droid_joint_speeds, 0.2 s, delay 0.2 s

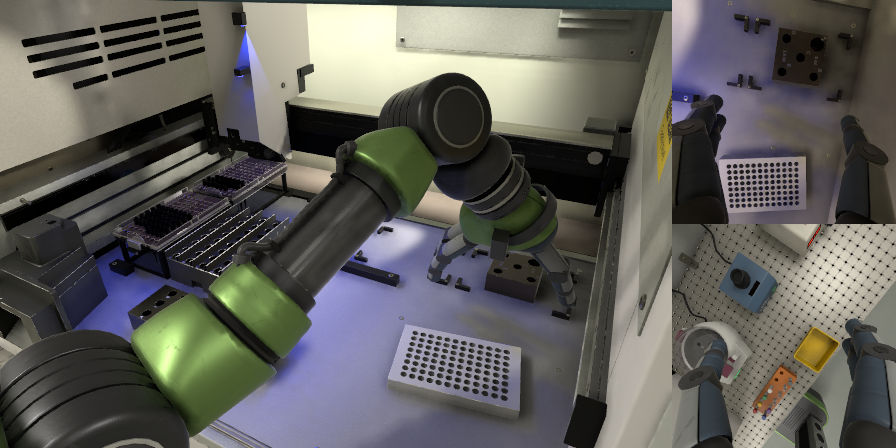R joints 54 49 92 49 -112 110, 523 -682 170, 28 -25 -93, -77 -64 -6, 126, tips 0 -75 146, 12 74 147, -12 74 147. L joints -21 51 67 28 -82 111, 769 -67 56, 38 3 -92, 6 -100 -1, 126, tips 0 75 146, 12 -73 147, -12 -73 147. Torso joints 522. Camera 294 -131 400, 74 44 -51, 49 -87 -4

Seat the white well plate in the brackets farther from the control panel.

[0.00, 0.00, 0.00, 0.00, 0.00, 0.00, 0.00, 0.000, 0.000, 0.000, 0.000, 0.000, 0.000, 0.000, 0.000, 0.000, -0.09, -0.35, 0.61, -0.08, -0.24, 0.32, 0.00, 0.000, 0.000, 0.000, 0.000, 0.000, 0.000, 0.000, 0.000, 0.000, 0.000]
